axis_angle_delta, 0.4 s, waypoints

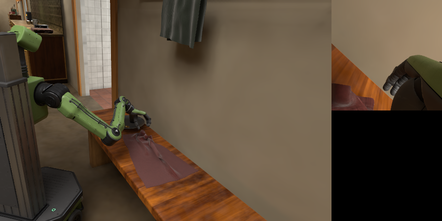R 461 -511 104, -13 -34 -93, 63 -75 19, 50, tips 15 14 125, 21 79 126, 4 79 125, -12 80 121. Camera -913 -887 796, 92 15 -37, 19 -98 7

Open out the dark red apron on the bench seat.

position: 0.2 4.1 -1.0; rotation: 0.73 -0.58 0.35 0.6; gripper: 2.1; thumb: 0.0 1.6 0.0; index: 0.0 -1.6 0.0; middle: 0.0 -1.5 0.0; ring: 0.0 -1.5 0.0
